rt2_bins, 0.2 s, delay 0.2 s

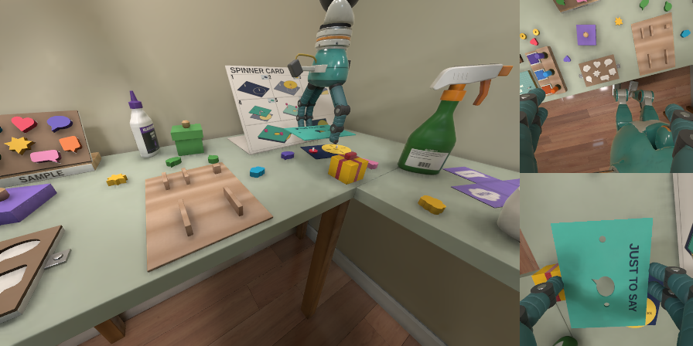R 540 -236 87, 0 1 -100, 99 10 0, 92, tips 0 -56 146, 12 53 146, -12 53 147. L 369 238 423, 0 0 -100, 0 -100 0, 126, tips 0 75 145, 12 -74 147, -12 -74 147. Base. Head -13 29. Camera 183 -20 188, 86 -19 -48, -22 -98 0

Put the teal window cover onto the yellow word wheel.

0 137 111 113 128 128 123 76 128 128 128 128 128 128 128 128 128 128 128 128 128 128 128 0 128 128 128 128 128 128 128 128 128 128 128 128 128 128
